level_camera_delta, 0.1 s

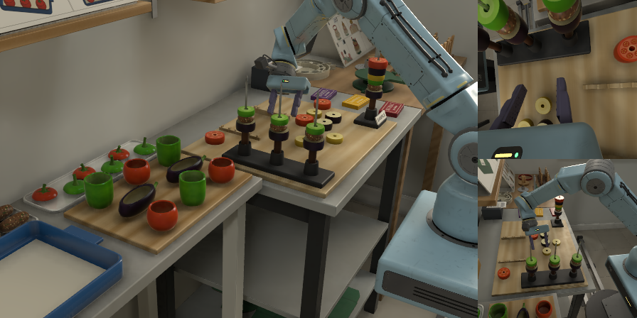R 98 523 1336, -22 75 -62, -89 10 45, 51. Camera 636, 1 45 90, 100 -2 0

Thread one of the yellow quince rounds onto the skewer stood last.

R537521518505486505500
